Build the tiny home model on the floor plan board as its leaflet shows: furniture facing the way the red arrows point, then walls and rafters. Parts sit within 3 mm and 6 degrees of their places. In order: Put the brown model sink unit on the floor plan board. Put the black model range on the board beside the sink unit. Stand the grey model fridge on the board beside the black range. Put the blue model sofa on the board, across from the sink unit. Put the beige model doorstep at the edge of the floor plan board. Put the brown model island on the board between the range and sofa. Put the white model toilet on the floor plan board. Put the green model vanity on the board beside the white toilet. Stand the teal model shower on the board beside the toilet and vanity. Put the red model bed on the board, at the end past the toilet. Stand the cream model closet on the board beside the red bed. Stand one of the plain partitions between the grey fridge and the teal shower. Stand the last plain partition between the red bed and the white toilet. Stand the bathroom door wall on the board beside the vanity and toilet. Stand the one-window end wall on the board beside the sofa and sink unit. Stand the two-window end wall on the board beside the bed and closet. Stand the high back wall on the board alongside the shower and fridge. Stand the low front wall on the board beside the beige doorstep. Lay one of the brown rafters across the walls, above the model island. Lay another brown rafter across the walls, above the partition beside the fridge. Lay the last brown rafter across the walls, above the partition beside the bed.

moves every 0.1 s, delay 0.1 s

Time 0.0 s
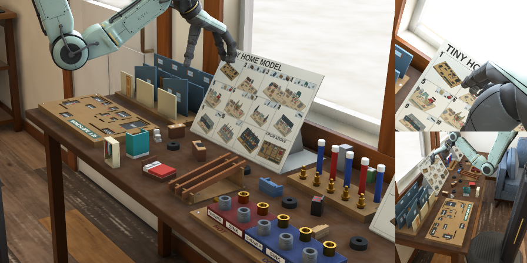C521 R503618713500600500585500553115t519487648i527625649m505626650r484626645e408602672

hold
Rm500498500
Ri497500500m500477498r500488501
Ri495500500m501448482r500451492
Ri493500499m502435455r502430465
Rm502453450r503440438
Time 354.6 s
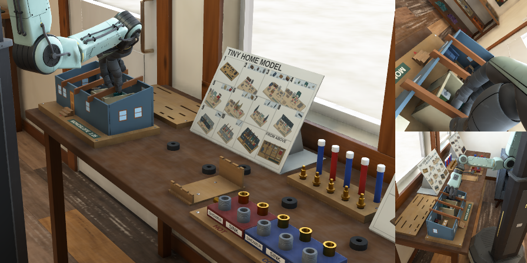C521 R431647737513598515445494583013t518540648i531571650m508572649r487552567e396595635

R500499500r500497508
R500492500r500498508
R500484500r500499506
R500474500m500501500
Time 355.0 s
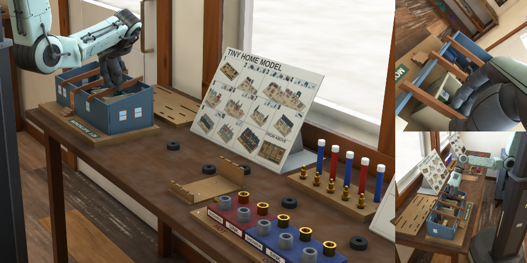C521 R431645737513598515445494583015t519539648i531573650m508573649r487549576e396595635

R500465500t500497500i500502500m500503500r500500502
R501460500t500494500i500506500m500506500r500500501
R501460500t500491500i500509500m500509500
R500468500t500489500i500511500m500510500
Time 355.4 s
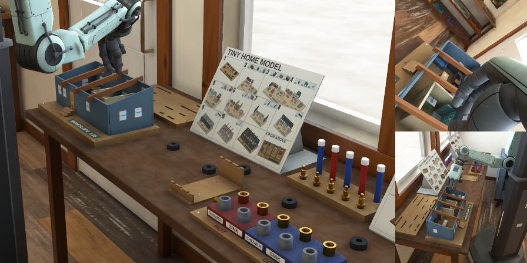C521 R431629737513598516445494583023t519535648i531577650m508577649r487548579e397595636

R500479500t500489500i500511500m500511500
R500490501t500488500i500511500m500511500
R500497501t500488500i500511500m500511500
Rt500488500i500511500m500511500
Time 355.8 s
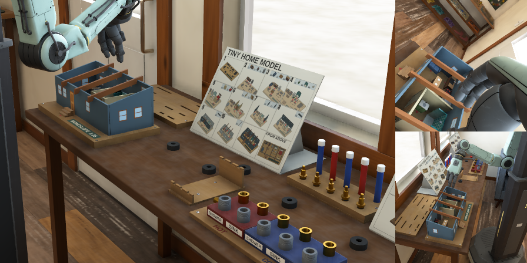C521 R431621737513598515445494583050t519522648i531591650m508591649r487548579e399595639

hold
hold
hold
hold
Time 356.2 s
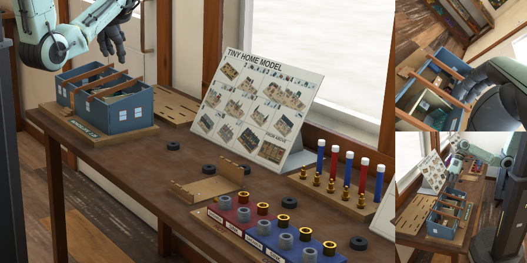C521 R431621737513598515445494583069t519512648i531600650m508600649r487548579e399594639

hold
hold
hold
hold
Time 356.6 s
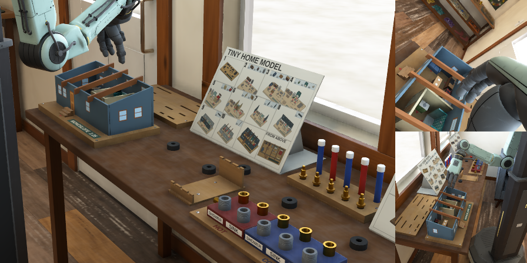C521 R431621737513598515445494583069t519512648i531600650m508600649r487548579e399594639

hold
hold
hold
hold
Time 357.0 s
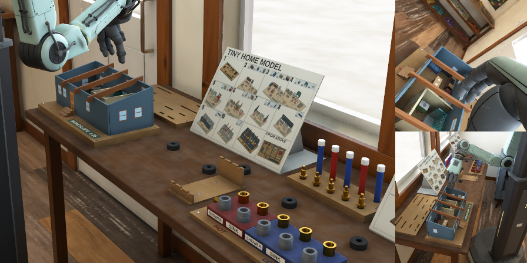C521 R431621737513598515445494583069t519512648i531600650m508600649r487548579e399594639

done
